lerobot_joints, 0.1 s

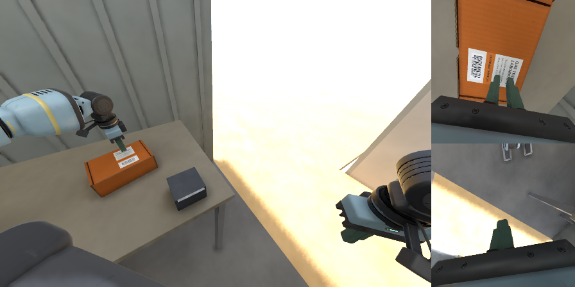R joints 116 58 -85 129 92 -93 71, 394 -236 160, 0 0 -100, -1 100 0, 0. L joints 129 67 -112 75 95 -78 -25, 534 548 119, 4 4 -100, 54 84 6, 14. Torso joints 401. Base. Camera 197 24 535, 73 22 -64, 28 -96 0
{"right_j1.pos": 115.8, "right_j2.pos": 57.6, "right_j3.pos": -85.1, "right_j4.pos": 129.1, "right_j5.pos": 91.6, "right_j6.pos": -93.4, "right_j7.pos": 71.0, "right_grip.pos": 0, "left_j1.pos": 129.3, "left_j2.pos": 66.8, "left_j3.pos": -112.4, "left_j4.pos": 75.4, "left_j5.pos": 94.8, "left_j6.pos": -78.3, "left_j7.pos": -25.5, "left_grip.pos": 13, "t1.pos": 400.7, "forward.pos": 0.0, "left.pos": 0.0, "turn_left.pos": 0.0}

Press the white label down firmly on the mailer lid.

{"right_j1.pos": 115.8, "right_j2.pos": 57.7, "right_j3.pos": -85.1, "right_j4.pos": 129.2, "right_j5.pos": 91.6, "right_j6.pos": -93.4, "right_j7.pos": 71.0, "right_grip.pos": 0, "left_j1.pos": 124.4, "left_j2.pos": 63.0, "left_j3.pos": -111.3, "left_j4.pos": 64.7, "left_j5.pos": 100.3, "left_j6.pos": -77.7, "left_j7.pos": -33.4, "left_grip.pos": 13, "t1.pos": 400.7, "forward.pos": 0.1, "left.pos": 0.1, "turn_left.pos": 0.0}
